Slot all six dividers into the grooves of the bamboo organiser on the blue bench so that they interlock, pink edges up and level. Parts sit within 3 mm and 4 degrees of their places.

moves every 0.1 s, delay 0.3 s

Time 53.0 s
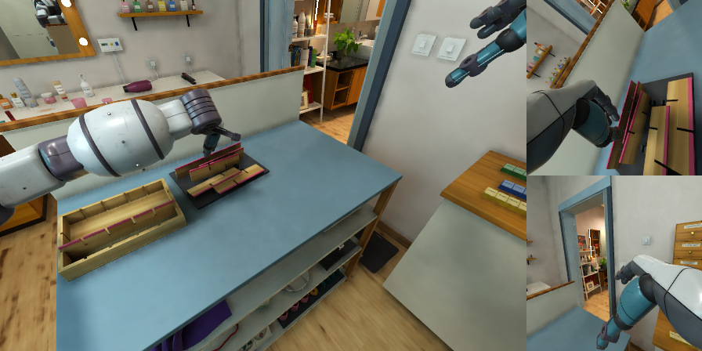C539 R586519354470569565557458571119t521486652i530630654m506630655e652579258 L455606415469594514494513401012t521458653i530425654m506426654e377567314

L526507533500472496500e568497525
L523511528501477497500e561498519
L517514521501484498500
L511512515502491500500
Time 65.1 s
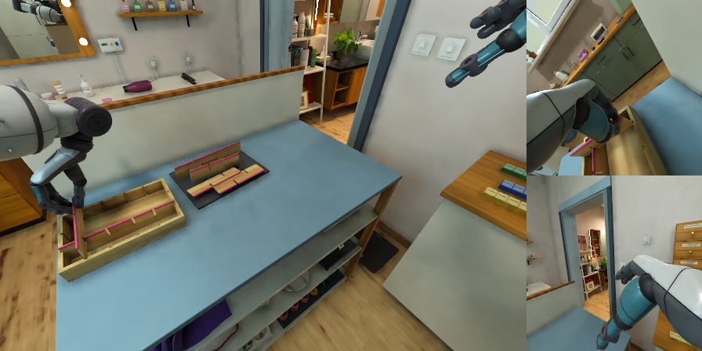C539 R586519354470569565557458571119t521486652i530630654m506630655e652579258 L368616359510598481580504560000t522451652i530432654m507431654e346528285

L500501500
hold
hold
hold
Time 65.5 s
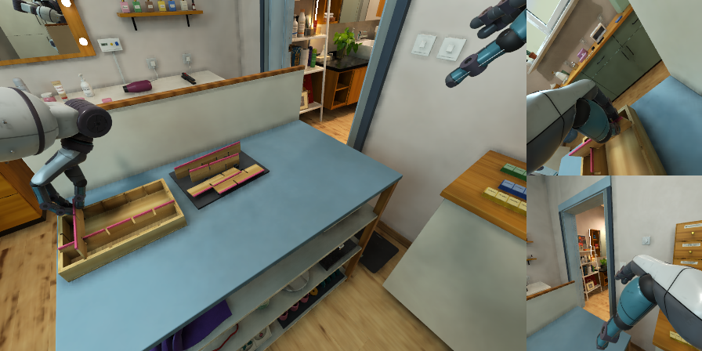C539 R586519354470569565557458571119t521486652i530630654m506630655e652579258 L367617359511597480580503560000t522451652i530432654m507431654e347529286

L500504499
L501507498
L501509499
L500509500e500500502
L500510499e501499501
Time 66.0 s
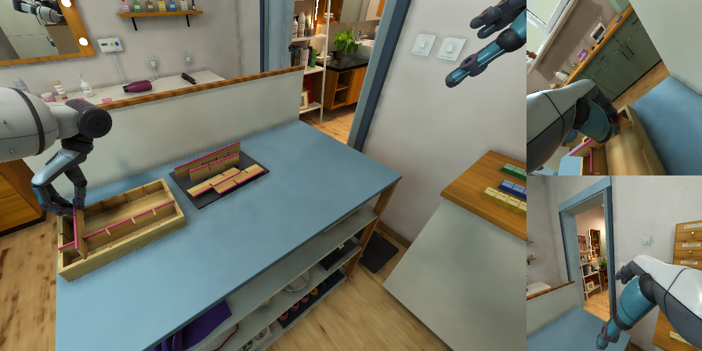C539 R586519354470569565557458571119t521486652i530630654m506630655e652579258 L367618359511598481580503560000t522451652i530432654m507431654e347529286

L501509499501499500500
L501507500
L500506500
L500505500
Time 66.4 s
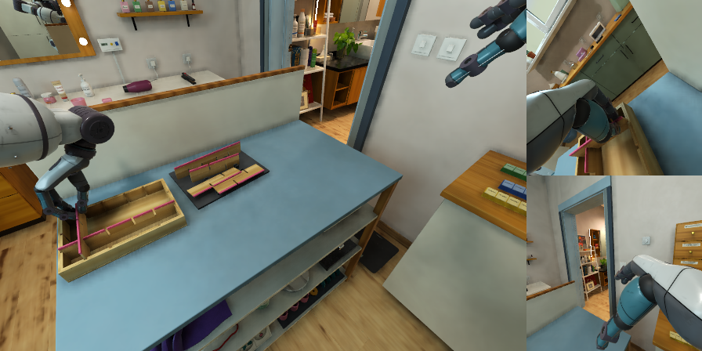C539 R586519354470569565557458571119t521486652i530630654m506630655e652579257 L368622359511597480580503560000t522451652i530432654m507431654e347530286

L500504500
hold
hold
Lt503484495
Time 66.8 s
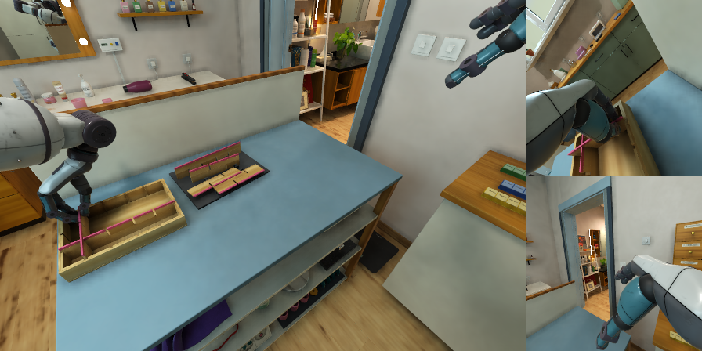C539 R586519354470569565557458571119t521486652i530630654m506630655e652579257 L368625359511598481579503561000t522451652i530433654m507431654e347531287

hold
Lt502488496i499509496m500504498
Lt501496499i500503499m500502500
L500501500t500501500i501500500m500499500
Li500499500
L500500500t500501500
Li500499500m500499500
L500498500t500503500i500497500m500497500
L500494500t500506500i500494500m500494500
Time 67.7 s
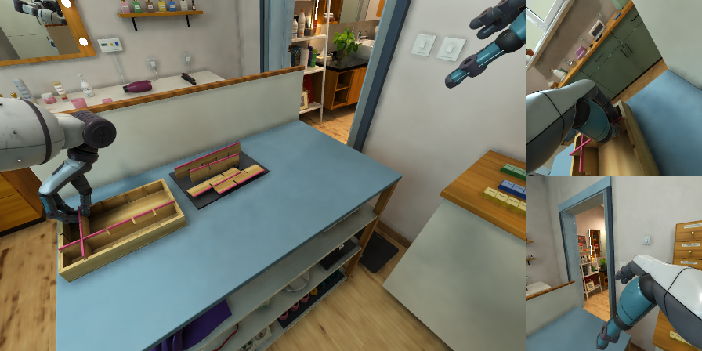C539 R586519354470569565557458571119t521486652i530630654m506630655e652579258 L368625359511598481579503561002t521453653i530431654m506429654e347531287

L501489500t500506500
L504481502m500498500
L509475506500501500500t500502500
L520472513501507502500e509487510
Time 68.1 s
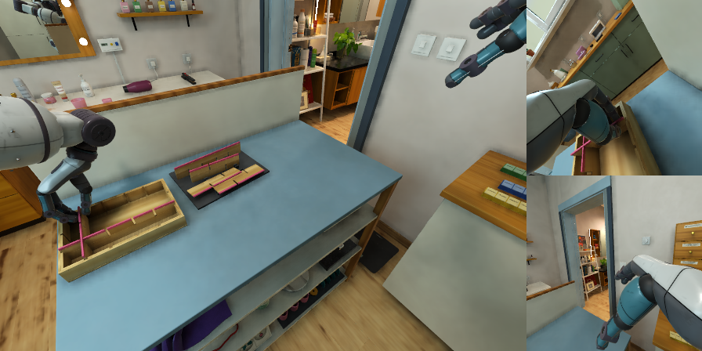C539 R586519354470569565557458571119t521486652i530630654m506630655e652579257 L368623359511598481579503561011t521457653i530426654m506425654e347530287

L531472520503514505500e515482517
L541477526505519506500e521483524
L546484529505523507500e524485526
L547491530505526506500e525485525
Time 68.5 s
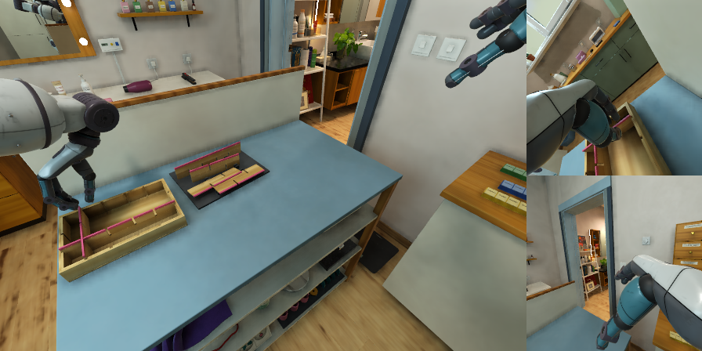C539 R586519354470569565557458571119t521486652i530630654m506630655e652579258 L374612363507598482584504555015t521459653i530424654m506424654e349527288

L546494531505528504500t500501500
L546497531503529503500
L546499531500529502500e526490522
L545500531496529501500e529490523
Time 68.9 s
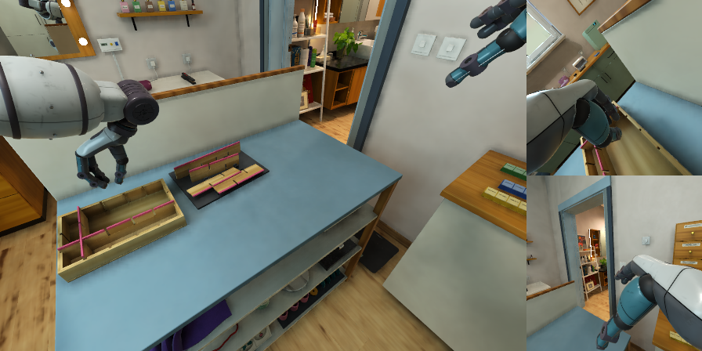C539 R586519354470569565557458571119t521486652i530630654m506630655e652579258 L393605376493599490597509522015t521460653i530424654m506424654e358519299

L544500531493528501500e532492524
L543501531489526503500e537494526
L543502531487525504500e540496526
L544501532485524506500e547498528
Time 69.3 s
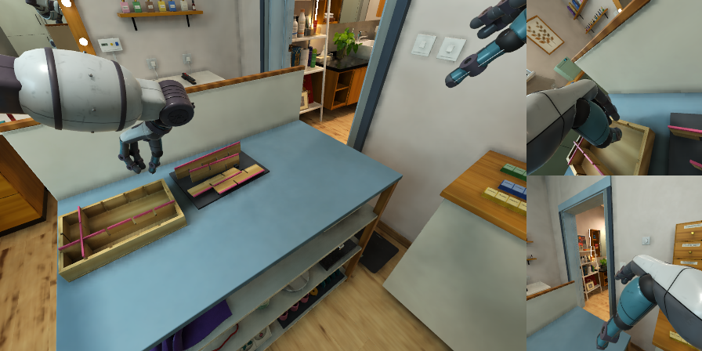C539 R586519354470569565557458571119t521486652i530630654m506630655e652579258 L413605390486599491597512478016t521460653i530424654m506424654e371515309

L544502531484523508500e553499528
L545504531485521510500e561500528
L544509530486520511500
L539511526489516510500
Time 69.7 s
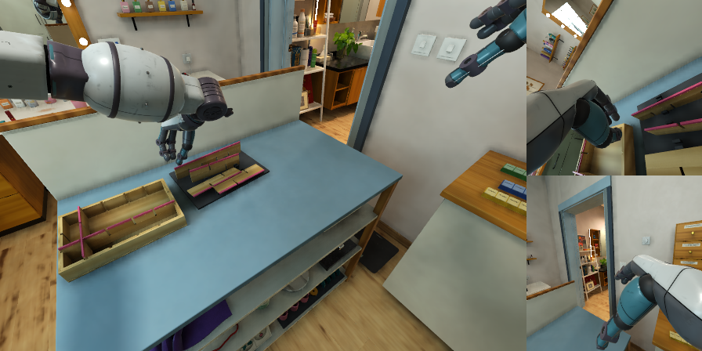C539 R586519354470569565557458571119t521486652i530630654m506630655e652579258 L432605403471593477580510441016t521460653i530424654m506424654e390513321

L530516519492512508500
L519514513496507505500
L510512508499504502500
L504509504
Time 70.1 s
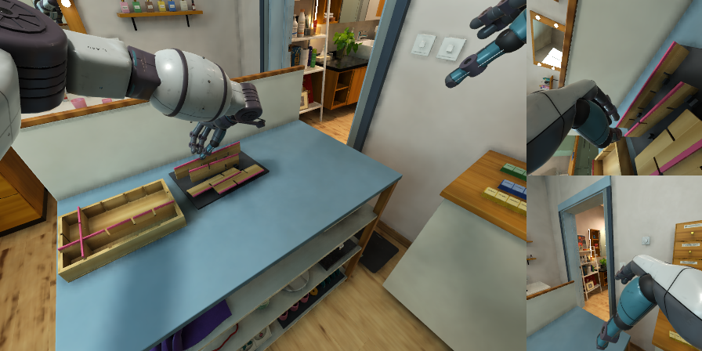C539 R586519354470569565557458571119t521486652i530630654m506630655e651579258 L449609414450581470560507420016t521460653i530424654m506424654e415516332

L501507502500500500500
hold
hold
hold
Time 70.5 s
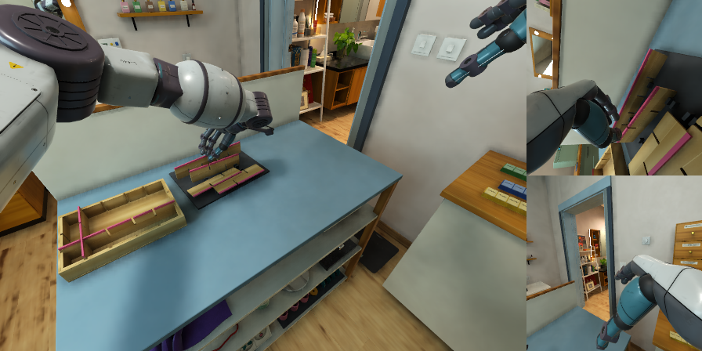C539 R586519354470569565557458571119t521486652i530630654m506630655e652579258 L453613417446579471556507417016t521460653i530424654m506424654e424521335

hold
L502504500
L504508501501501499500
L504512501e503504501
L501513500e504503501
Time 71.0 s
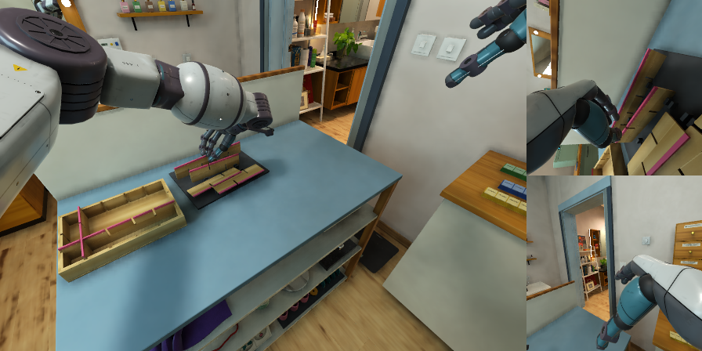C539 R586519354470569565557458571119t521486652i530630654m506630655e652579258 L453614417446579470556507417016t521460653i530424654m506424654e425522336

L500514500
L500515500
L500513500
L500512500
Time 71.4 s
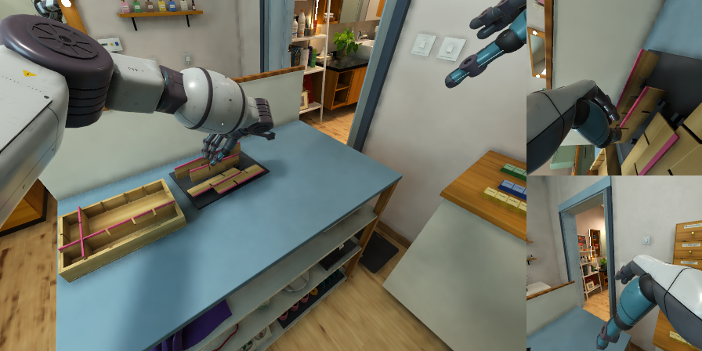C539 R586519354470569565557458571119t521486652i530630654m506630655e652579257 L454619417446579471555507417016t521460653i530424654m506424654e426524336

L500509500
L500507500
hold
L500501500
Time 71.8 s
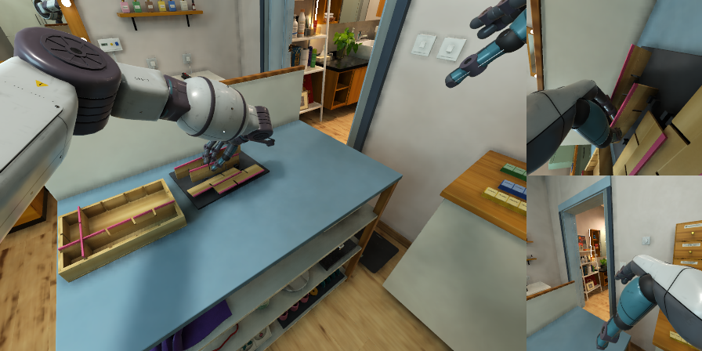C539 R586519354470569565557458571119t521486652i530630654m506630655e652579258 L454625417446579471555507417016t521460653i530424654m506424654e427527337

hold
hold
Lt500497500i500502500m499502500
Lt500496500i500504500m499503500
Lt500496500m500504500
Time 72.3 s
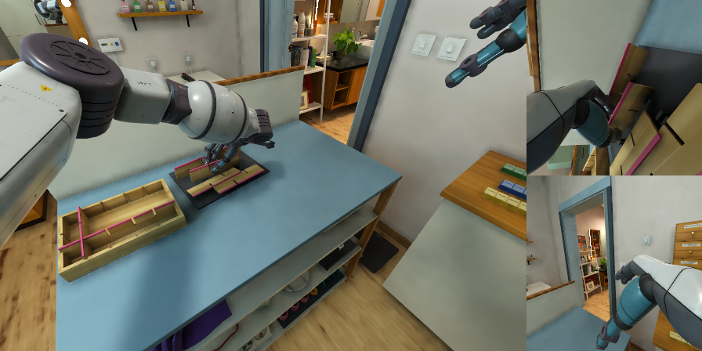C539 R586519354470569565557458571119t521486652i530630654m506630655e652579258 L454627417446579471555507417016t521460653i530424654m506424654e427529337

Lt500496500i500504500m500504500
Lt500496500i500504500m500504500
Li500504500m500504500
Lt500496500i500505500m500504500
Lt500501500i500505500m500501500
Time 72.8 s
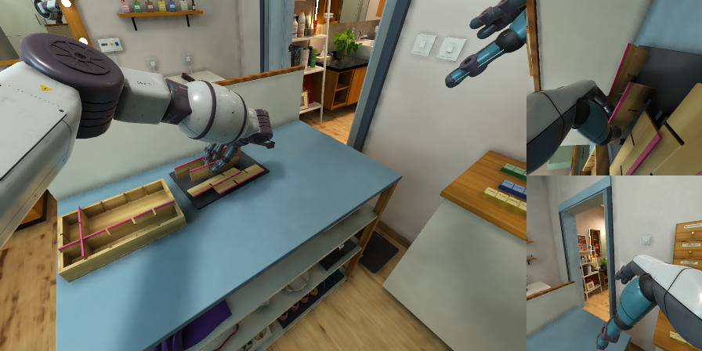C539 R586519354470569565557458571119t521486652i530630654m506630655e652579258 L454627417446579471555507417007t521456653i530428654m506428654e427529337

Lt500497499i500502499
Lt501489496i499505497m500502498
Lt502482494i499508496m500504498
Lt502482494i499510496m500505498
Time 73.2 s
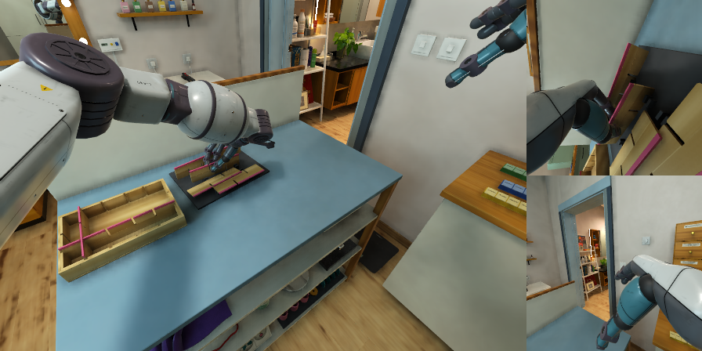C539 R586519354470569565557458571119t521486652i530630654m506630655e652579258 L454626417446579471555507417002t521454654i530433655m506432654e427529337

hold
Li500511496
Lm501505498
hold
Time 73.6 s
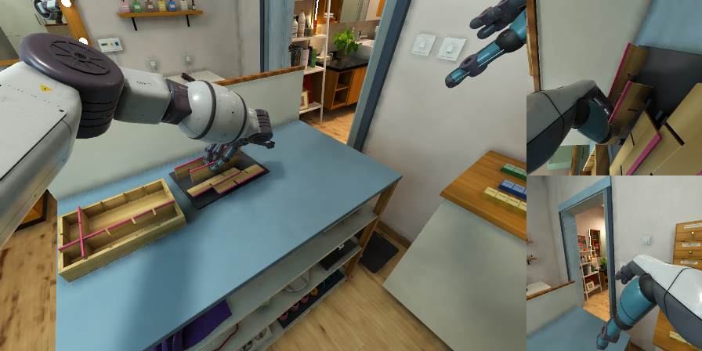C539 R586519354470569565557458571119t521486652i530630654m506630655e652579258 L454627417446579471555507417000t521452652i529433654m505432654e427529337

hold
L500496500
L500490500
L500482500
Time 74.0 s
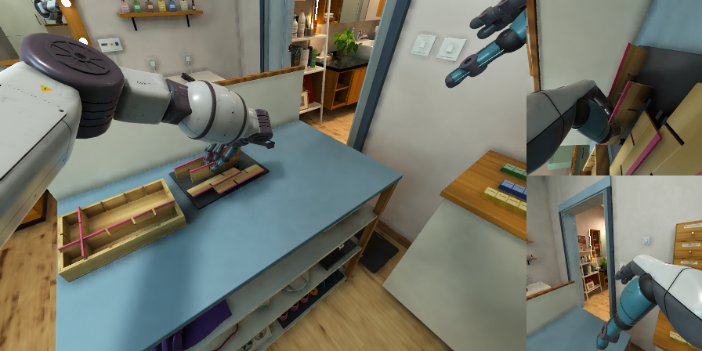C539 R586519354470569565557458571119t521486652i530630654m506630655e652579258 L454627417446579471555507417000t521452653i530433654m506432654e427529337

L500475499e498483498
L500467499e497479497
L498462497499501500500e490476494
L486463486499508500500e469468487
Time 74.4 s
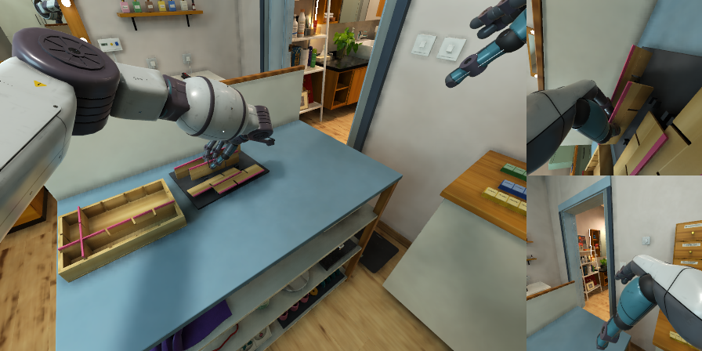C539 R586519354470569565557458571119t521486652i530630654m506630655e652579257 L454622417446579471555507417000t521452653i530433654m506432654e426526336

L472471473499516501500e446465478
L461479463500522501500e431466469
L457489458499526500500e423473461
L457495458499529500500e421480454
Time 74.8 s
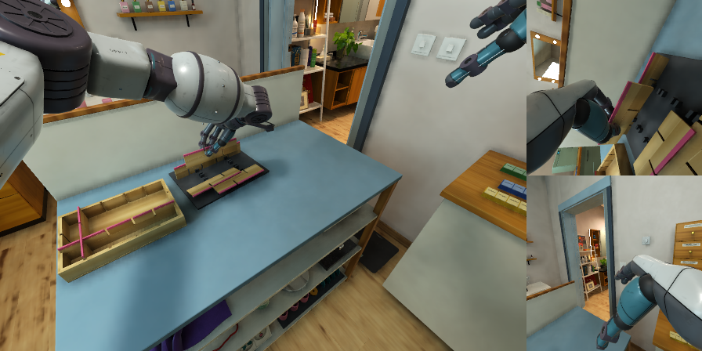C539 R586519354469569565557459571119t521486652i530630654m506630655e651579257 L452607415445579474550507414000t521452653i530433654m506432654e419515333

L459500459499530500500e421491448
L463501462498528500500e425501445
L465502465498527500500e429509441
L469502469499524500500e438516442
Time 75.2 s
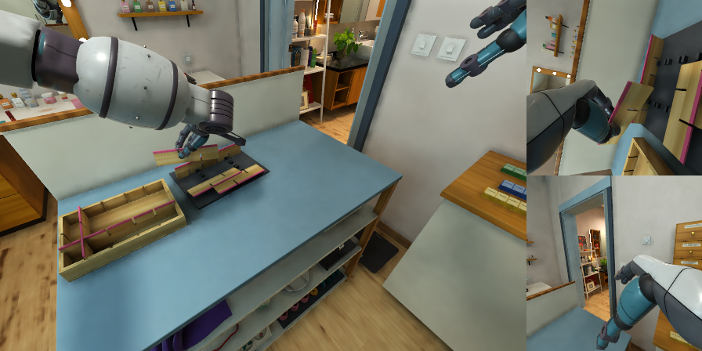C539 R586519354469569565557458571119t521486652i530630654m506630655e652579258 L435601400438578498514508401000t521452653i530433654m506432654e388503317

L474502474500520500500e447519445
L477502477499518500500e454521446
L478502478499517500500e457530444
L478502479499516500500e458544441
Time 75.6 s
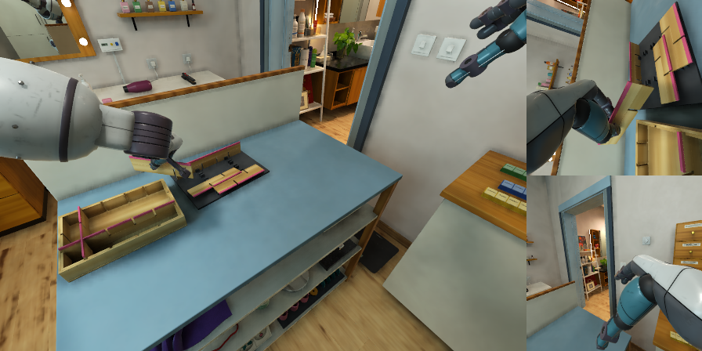C539 R586519354469569565557458571119t521486652i530630654m506630655e652579257 L420600385441578522473507404000t521452653i530433654m506432654e358505292

L478502480499515500500e462552439
L478501480500515499500
L478502479500515499500
L478502479500515500500e483560438
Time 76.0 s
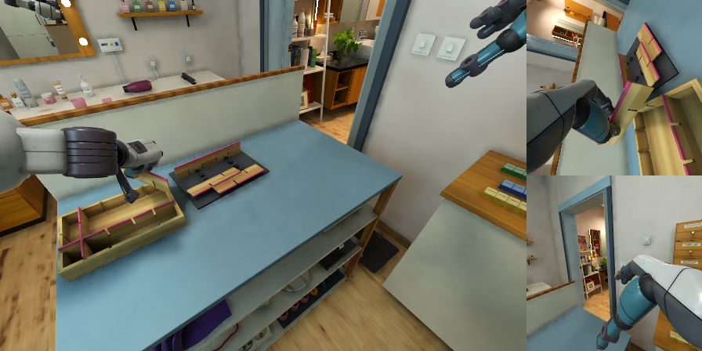C539 R586519354469569565557458571119t521486652i530630654m506630655e652579257 L410601376448577537449506414000t521452653i530433654m506432654e338519268

L476504478499514500500e491551442
L475504477499514500500e496540444
L475507478500514500500e499526449
L476508479500512500500e499510454
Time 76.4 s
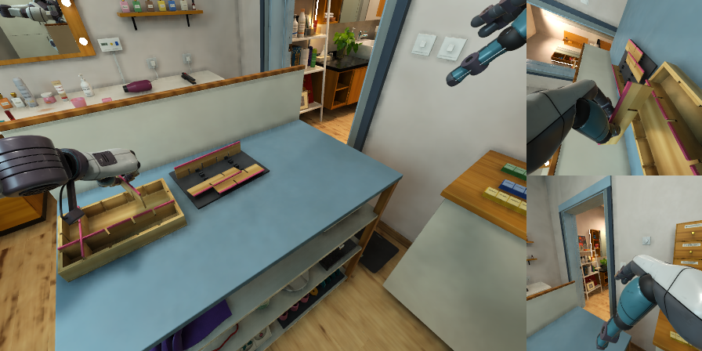C539 R586518354469569565557458571119t521486652i530630654m506630655e652579258 L401600367458577548431507428000t521452653i530433654m506432654e328545241

L481512484499507500500e499498469
L487512490499503500500e499493482
L493511495e499493492
L497510498e500498498
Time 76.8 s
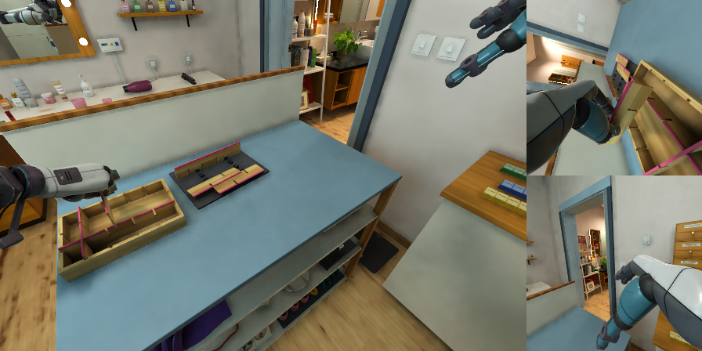C539 R586519354469569565557458571119t521486652i530630654m506630655e652579258 L391603358468577556418507443000t521452653i530433654m506432654e327557218

L499507500
L500504500
L500504499
hold
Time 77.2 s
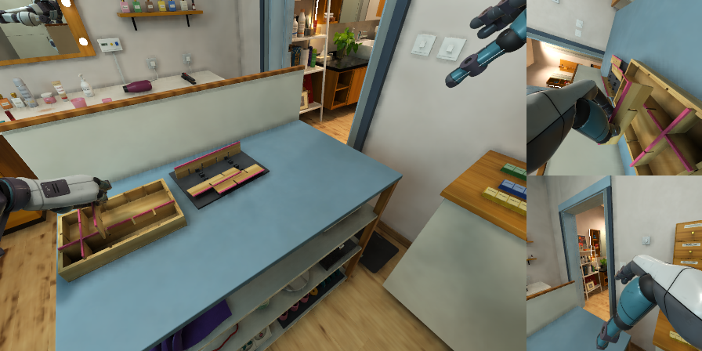C539 R586519354470569565557458571119t521486652i530630654m506630655e652579258 L387608355470577556416507446000t521452653i530433654m506432654e326555213

hold
hold
hold
L500500499501500499500
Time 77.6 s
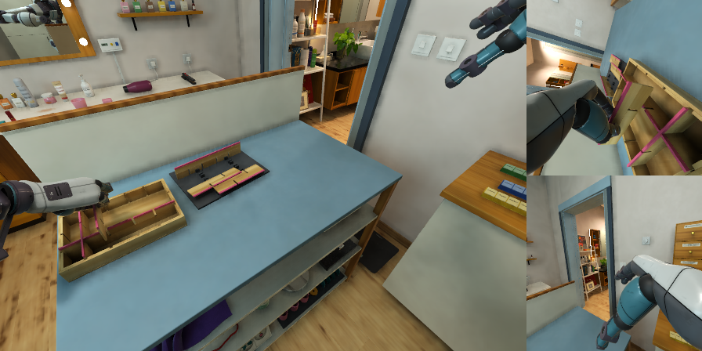C539 R586519354470569565557458571119t521486652i530630654m506630655e652579257 L387609355469577556416506446000t521452653i530433654m506432654e327555213

L501501498502500499500
L501502497502500499500
L500503499
L500505500
L500506500
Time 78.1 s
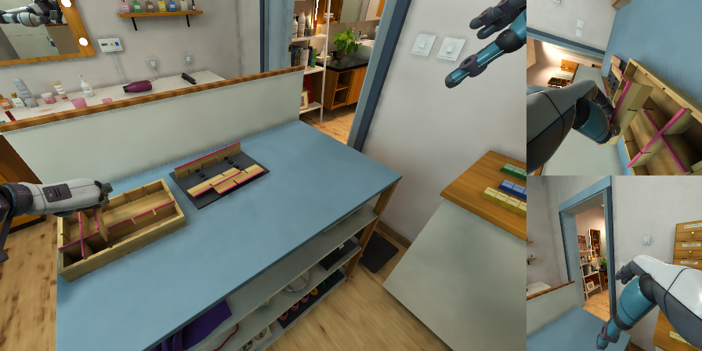C539 R586519354470569565557458571119t521486652i530630654m506630655e652579258 L387609354470576557416508446000t521452653i530433654m506432654e327555212

L500506500
L500505500
L501505500501500500500
L501505500
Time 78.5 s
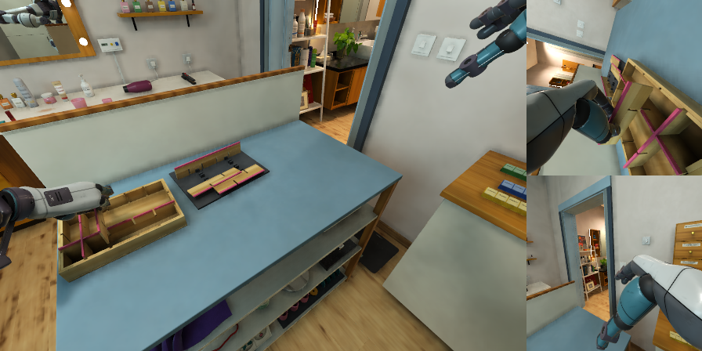C539 R586519354470569565557458571119t521486652i530630654m506630655e652579257 L387612354471576558416509446000t521452653i530433654m506432654e327556211

L500505500t502485494m500506497
L499504500
L499503500e499494501
Le499494501
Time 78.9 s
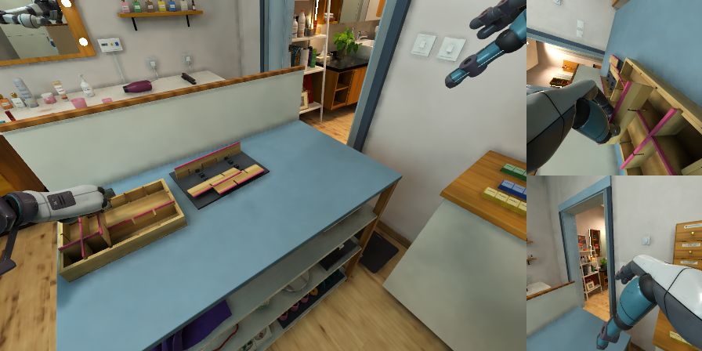C539 R586519354470569565557458571119t521486652i530630654m506630655e652579258 L387614354471576558416509446000t521452653i530433654m506432654e327556212

L501502500
L501501500501499501500
L501501499
L501502498500500500500
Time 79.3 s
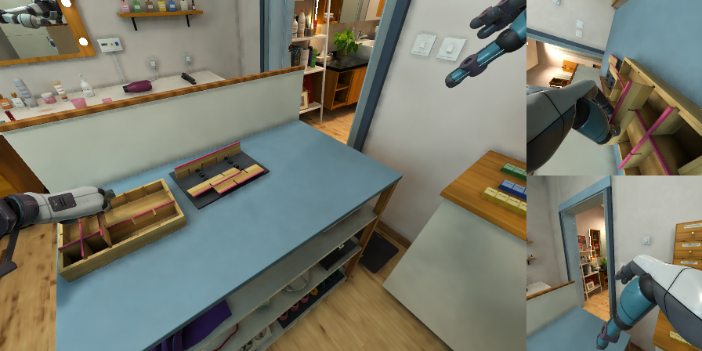C539 R586519354470569565557458571119t521486652i530630654m506630655e652579258 L387615354471576559416509446000t521452652i530433654m506432653e327554212

L501502498499501499500
hold
L500502499499499499500
L499502500
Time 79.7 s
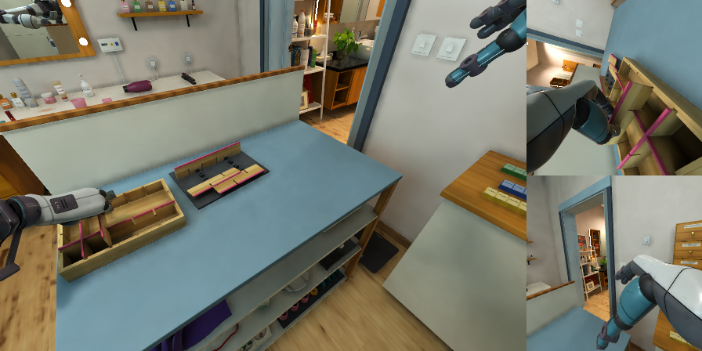C539 R586519354470569565557458571119t521486652i530630654m506630655e652579258 L388616353470575559417509446000t521452652i530433654m506432653e327554212

L500502501499501500500
L501502501
L500502501499500499500
L499502501
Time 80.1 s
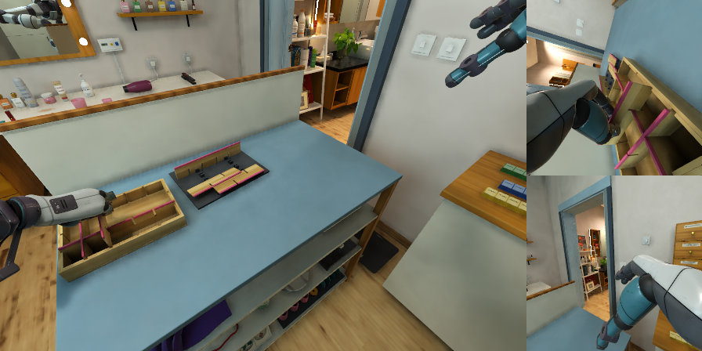C539 R586519354470569565557458571119t521486652i530630654m506630655e652579258 L387616353471576558417509445000t521452652i530433654m506432653e327554212

L499503501499500499500
hold
L499501501
hold
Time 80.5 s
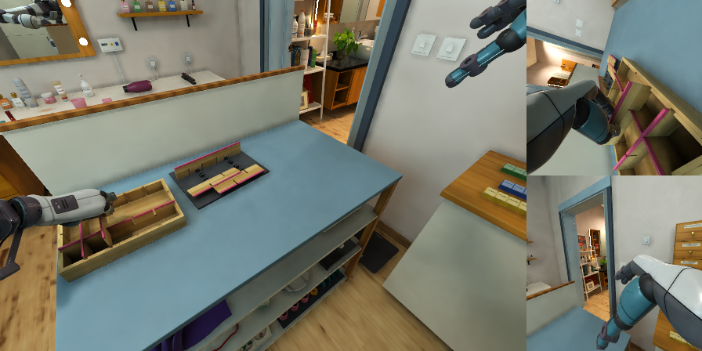C539 R586519354470569565557458571119t521486652i530630654m506630655e652579258 L387618354472577557417509446000t521452652i530433654m506432653e326553213

L500500500
hold
L500501500
L500503500499500500500
L500506500
L501509500499500501500
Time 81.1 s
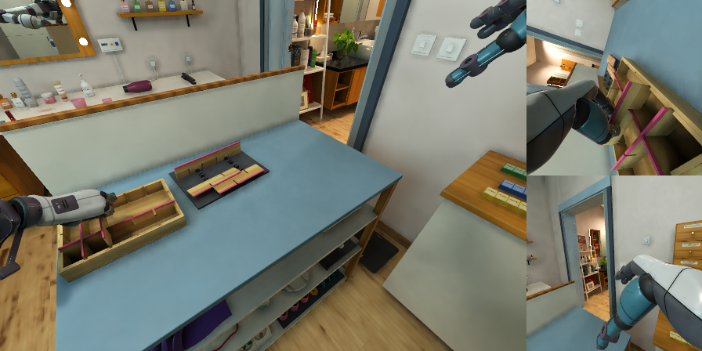C539 R586519354470569565557458571119t521486652i530630654m506630655e652579258 L387618354472578557417510446000t521452652i530433654m506432653e326553214

L500510500
L500509500
L500508500
L500507500e499495503
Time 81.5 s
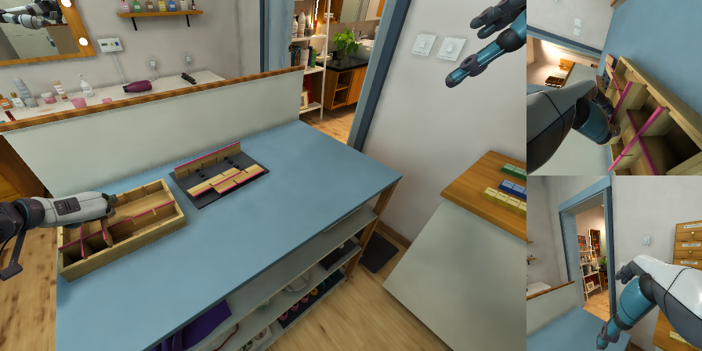C539 R586519354470569565557458571119t521486652i530630654m506630655e652579258 L387621354472578556417508446000t521452652i530433654m506432653e326552215

L499506500e499493503
L500505500
L500503500
L500502500
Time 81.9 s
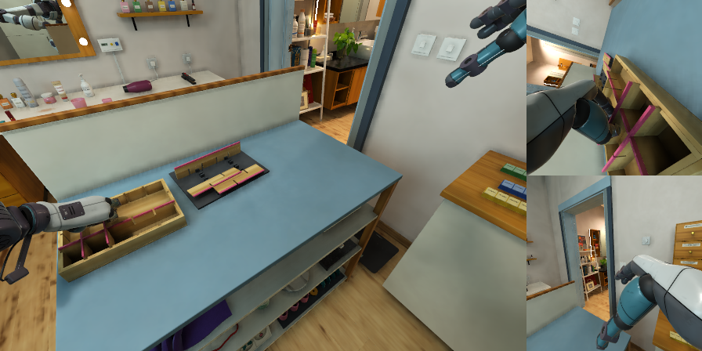C539 R586519354470569565557458571119t521486652i530630654m506630655e652579258 L387624354471578555416508446000t521452652i530433654m506432653e326551216

hold
hold
L500500500t501491497i500506497m500503498
Lt500498500i500501500m500501500
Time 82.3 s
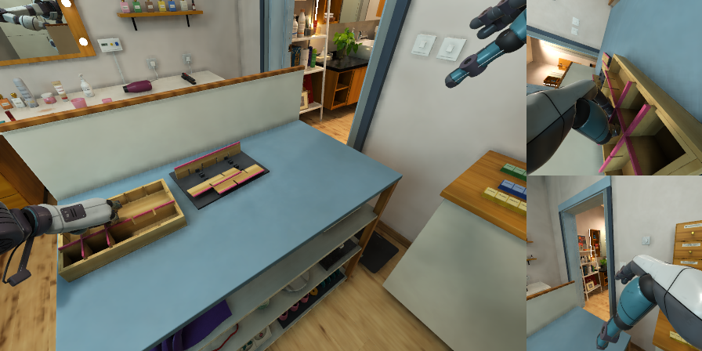C539 R586519354470569565557458571119t521486652i530630654m506630655e652579258 L387626354472578555416508446000t521452652i530433654m506432653e326551217

L500499500t500501500i500499500m500499500
hold
L500499501i500499500m500499500
L500498501t500501500i500499500m500499500
L500493500t500504500i500496500m500496500
L501487500t500509500i500491500m500492500
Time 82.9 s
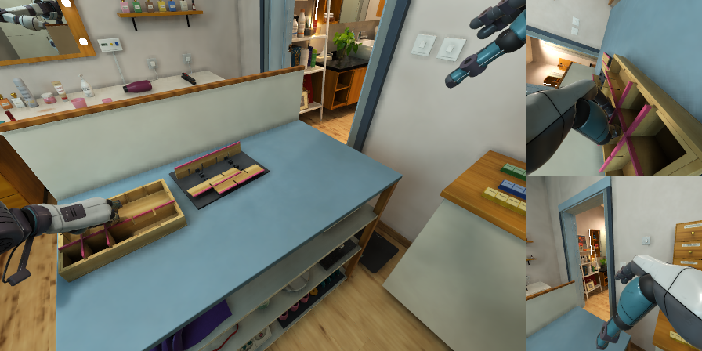C539 R586519354470569565557458571119t521486652i530630654m506630655e652579258 L387625354471578555416508446002t521454653i530432654m505431654e326551217

L505479503t500512500i500488500m500489500
L510473507499498499500t500512500i500487500m500488500
L519472514496490499500t500512501i500488501m500488501
L526473520492482498500t500511501i500488501m500488501
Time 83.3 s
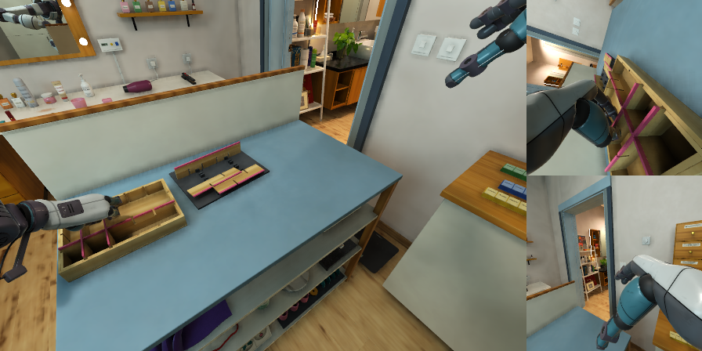C539 R586519354470569565557458571119t521486652i530630654m506630655e652579258 L388621354471578555417508446015t521460653i530425654m505425654e326550216

L530476525491476497500t500511500i500489500m500489500
L532480527490472496500t500511500i500489500m500489500
L533485527490470495500t500509500i500491500m500491500
L532490526490470494500i500495500e524469579
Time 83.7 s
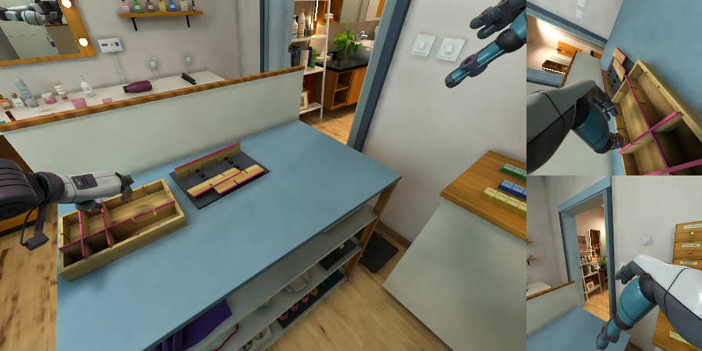C539 R586519354470569565557458571119t521486652i530630654m506630655e652579258 L396610360465583543428505431045t521475654i530409655m505409654e326547228

L530493525492470492500e530470569
L528494524493470491500
L527496524493471491500
L527497524495471490500
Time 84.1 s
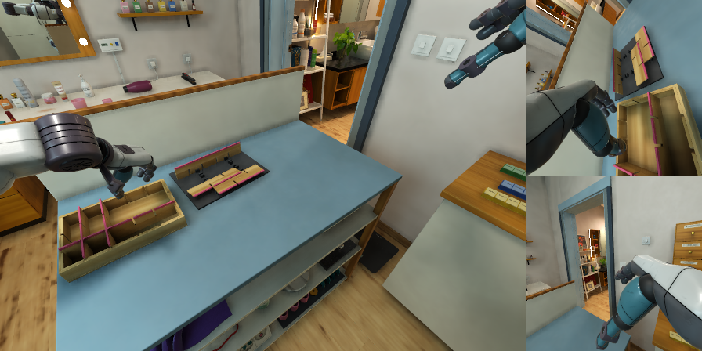C539 R586519354470569565557458571119t521486652i530630654m506630655e652579257 L410605371462592512465498407065t521485653i530399655m505399654e333536261

L527500523496471490500e531488543
L527500523497471489500e530490538
L528500523499471489500
L529503523500471489500
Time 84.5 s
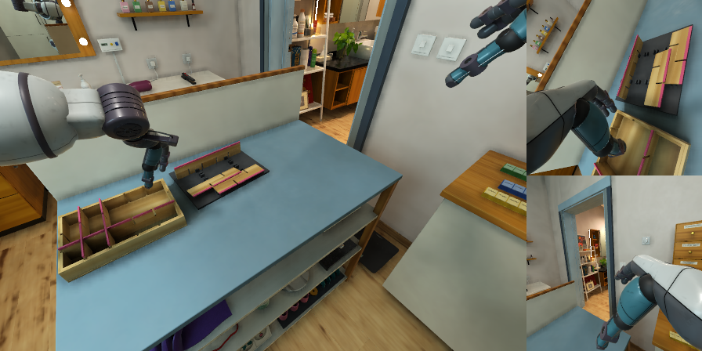C539 R586519354470569565557458571119t521486652i530630654m506630655e652579258 L423604380477597488508490401066t521485653i530399655m505399654e347527285

L528508522501473490500
L526511521502477492500e524503524
L522513516502483494500
L516513511502490497500
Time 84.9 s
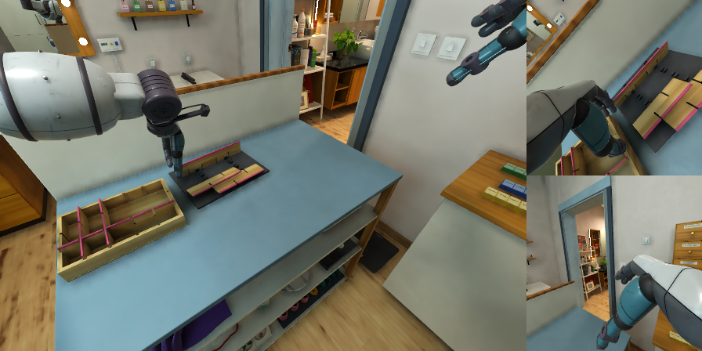C539 R586518354470569565557458571119t521486652i530630654m506630655e652578258 L436604389501598480548482414066t521485653i530399655m505399654e359525301

L509511506501496498500
L504508503501499499500
L501505502
hold
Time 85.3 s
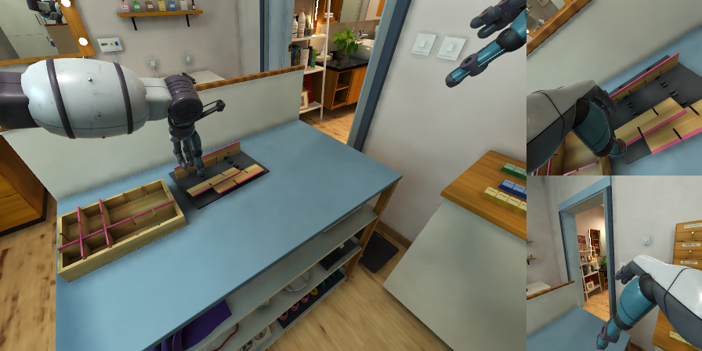C539 R586519354470569565557458571119t521486652i530630654m506630655e652579258 L445611396513598484564479426066t521485653i530399655m505399654e369527310

L500501500
hold
hold
hold
L500502500
